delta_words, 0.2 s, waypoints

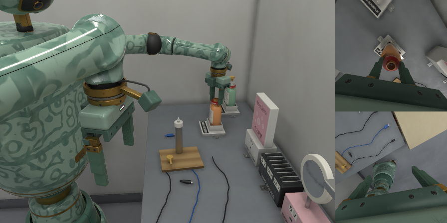R -106 293 388, 0 100 0, -25 0 -97, 110. L 202 483 1040, 0 100 1, 55 1 -84, 42. Base. Camera 637, -1 46 89, 100 3 0

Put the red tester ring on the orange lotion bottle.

R right 0 L down 5 tipaway 0 close 10 B500500500
